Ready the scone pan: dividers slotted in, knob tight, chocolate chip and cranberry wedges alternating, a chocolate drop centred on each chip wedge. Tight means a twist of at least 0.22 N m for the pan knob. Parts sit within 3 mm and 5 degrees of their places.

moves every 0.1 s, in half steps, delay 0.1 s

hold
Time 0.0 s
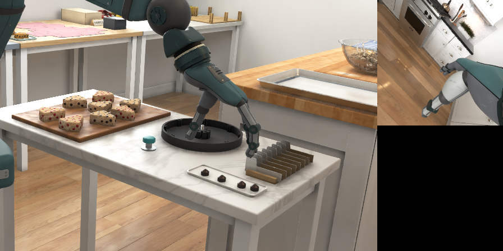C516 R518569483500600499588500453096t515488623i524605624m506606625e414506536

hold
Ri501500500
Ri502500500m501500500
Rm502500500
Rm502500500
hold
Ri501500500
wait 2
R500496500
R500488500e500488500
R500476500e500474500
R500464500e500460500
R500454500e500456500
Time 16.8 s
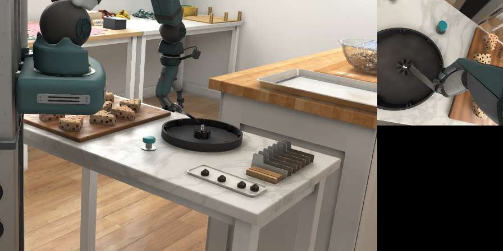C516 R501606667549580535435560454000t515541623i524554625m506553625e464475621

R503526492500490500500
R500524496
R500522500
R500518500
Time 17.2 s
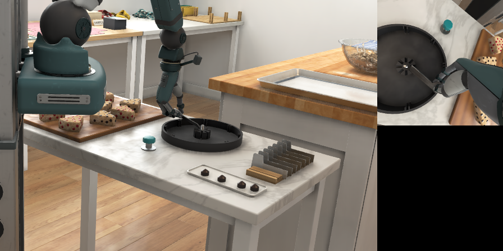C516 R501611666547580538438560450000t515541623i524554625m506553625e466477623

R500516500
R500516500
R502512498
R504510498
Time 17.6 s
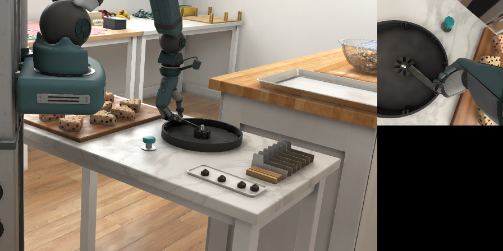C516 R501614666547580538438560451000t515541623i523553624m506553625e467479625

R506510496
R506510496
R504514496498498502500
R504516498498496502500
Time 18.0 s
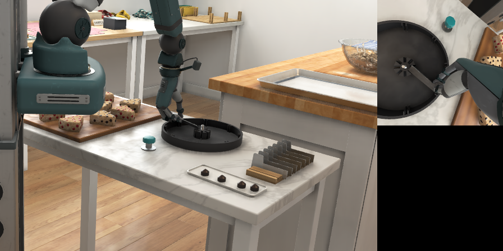C516 R501614665547579538438561451000t513540624i523552624m506552624e467480624

R506514502500496500500
R506510504500496500500i499495498m500496498
R508508507498494502500
R511506509
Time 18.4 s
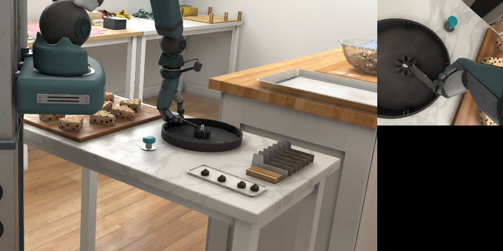C516 R502615665546579539439561449000t513539624i523551624m506551624e468480625

R513506511500498500500
R513508511t504517494i498493497
R511512509
R509516509
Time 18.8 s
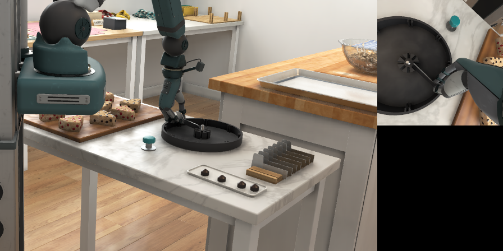C516 R503615667545580540440560447000t514539624i524552624m507552624e468481625

R511520509
R511522509
Rt503519493i499494498m499494497
hold
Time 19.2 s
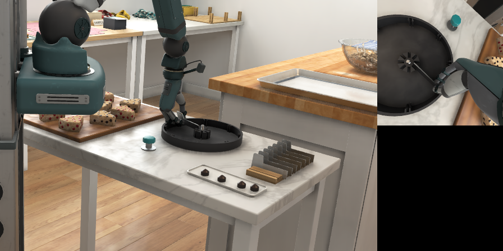C516 R504617667545580539440559447000t515539624i523551624m507551624e469483626

R509520509502500498500
R509520509
R509518509t502515495i499496498m499496498
R504510504t501505498i500499499m500499499
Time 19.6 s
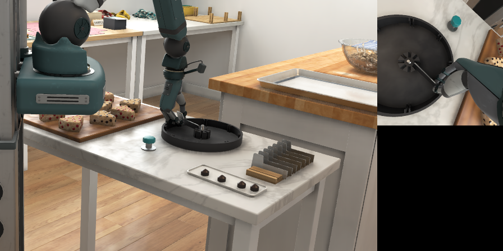C516 R504617667544581539440558446000t515539624i523551624m506551624e469483626

R500502502t500499500i500501500m500501500
R498500502t500497500i500503500m500504500
R498500500t500495500i500505500m500506500
R498498500t500490500i500513501m500515501
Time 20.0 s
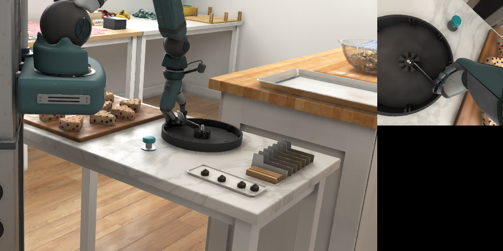C516 R504617667544581539440559446001t515536625i523553624m506551624e469482626

R498496500m500518502
R498494502t500495500i500508501m500519502
R498492502m499517502
R496490504m499514502
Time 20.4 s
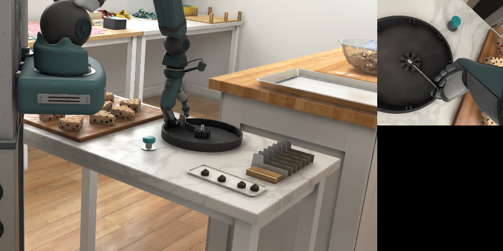C516 R504615667545580540440560447021t515528625i524565625m507562623e469481625

R494488504m499511502
R494492502
hold
Rm498503501
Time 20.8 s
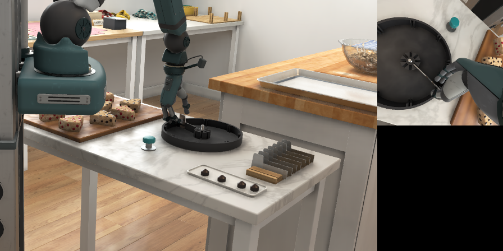C516 R504613668545580540440560447026t515528624i524565625m507571625e468480624

Rm498502501
Rt500504500i500496500m499498501
R496492502t501502500i501500500m500501500
R496478500500504500500t501506498i500498499m500498499
R500456496500512500500t501508498i500497499m500496498
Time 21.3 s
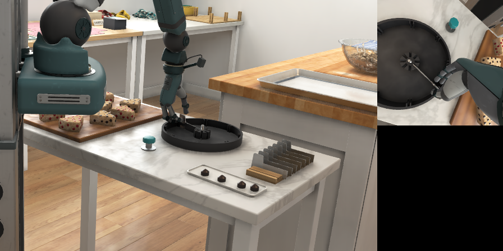C516 R503612668545580540440560447022t515530624i524564625m506570625e467480624

R507444490500524500500m500495499
R513450485500544500500
R520468479500562500500t499496502i500500501m500497501
R526484474500578500500t499495502m500497501
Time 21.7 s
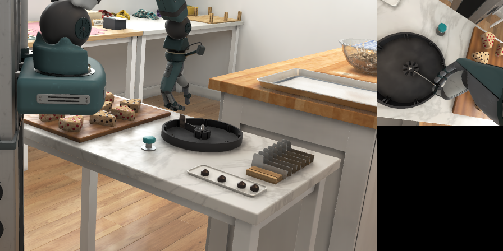C516 R505602665553580529430560462011t516537623i524561624m506566624e465474619

R530492470500588500500m500497501
R532496470500592500500t500501500m500499500
R532498470500594500500t500499500m500498500
R532498470500594500500
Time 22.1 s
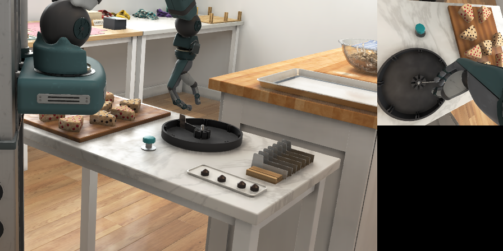C516 R512600658560580493421560510014t515533624i524562625m506563625e467474617

R535498469500594500500
R535498469500592500500
R536498469500592500500
R537498467500594500500
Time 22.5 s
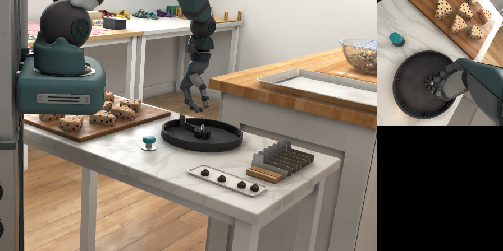C516 R518600650542580457443560556015t515532624i524562625m506562625e472476615

R537498465500594500500
R537498463500592500500
R537496463500592500500
R537496461500594500500
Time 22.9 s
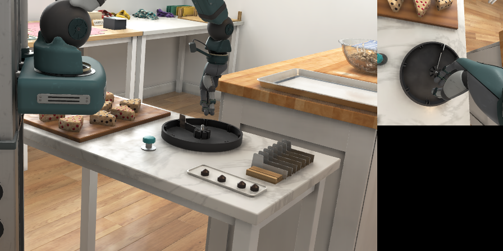C516 R525599641502580440497560580015t515532624i524562625m506562625e480478610

R537498459500594498500
R535498457500594498500
R534498454500592500500
R532496454500592500500
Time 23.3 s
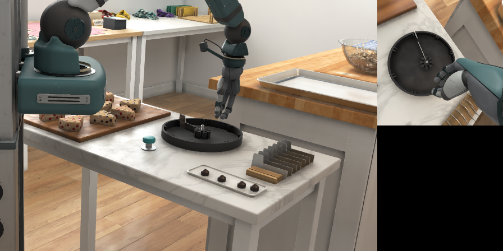C516 R530599634468580449542560568015t515532624i524562625m506562625e484478606

R532498452500592500500
R530498452500592498500
R528498450500592500500
R526496448500594500500
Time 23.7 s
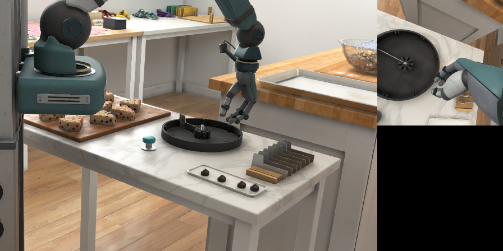C516 R536598625444580479575560528015t515532624i524562625m506562625e487478599

R524496448500594500500
R522498448500592500500
R520498447500592500500
R520496447500592498500
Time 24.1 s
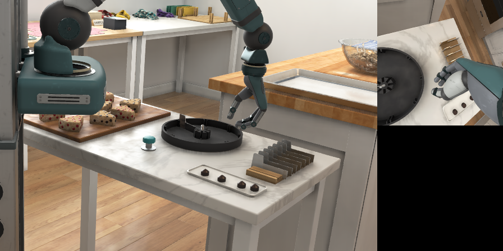C516 R540598616442580518576560476015t515532624i524562625m506562625e488476591

R518496449500592500500
R516498449500592500500
R514498449500594500500
R514498451500594500500
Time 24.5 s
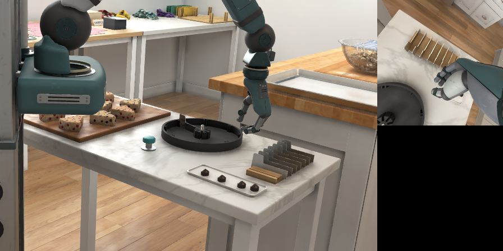C516 R545597606466580550545560434015t515532624i524562625m506562625e488474585

R512498451500592500500
R514498453500592500500
R511498455500592500500
R511502457500586500500
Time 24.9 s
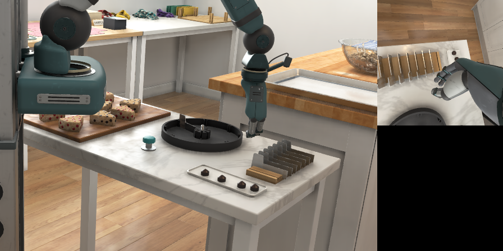C516 R549597597504580560495560420015t515532624i524562625m506562625e486472580

R511510463500578500500
R508528471500560500500
R506540480500542500500
R503530490500522500500
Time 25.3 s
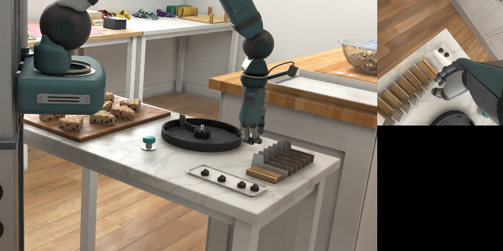C516 R552600589532580551458560432015t515532624i524562625m506562625e487472578

hold
hold
hold
R502516504500500502500
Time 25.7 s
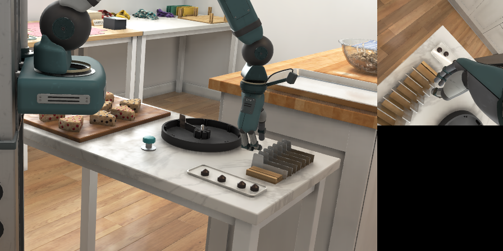C516 R552603588536580549454560435015t515532624i524562625m506562625e490474578

R505532508
R505538508500502500500
R504534504
R500530500
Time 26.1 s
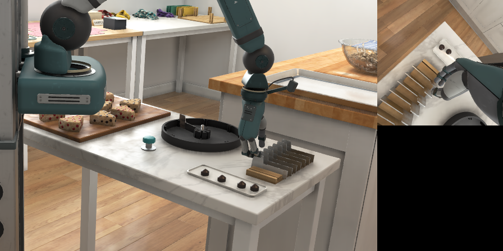C516 R553609590535580548453560436015t515532624i524562625m506562625e493478579

R500528500
R500518500
hold
hold
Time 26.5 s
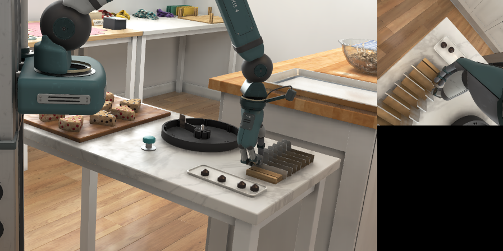C516 R553614590536580548453560436015t515532624i524562625m506562625e496481579

hold
Rt500505500i500495500m500495500
hold
Rt500505500i500495500m500495500
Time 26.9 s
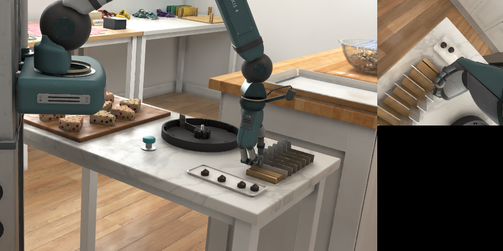C516 R553614590536580548453560436011t515534625i524560625m506560625e496481579

Rt500505500i500495500m500495500
Rt500500499i500495500m500495500
Rt500502499i500499499m500499499
Rt501507498i499498499m500498498
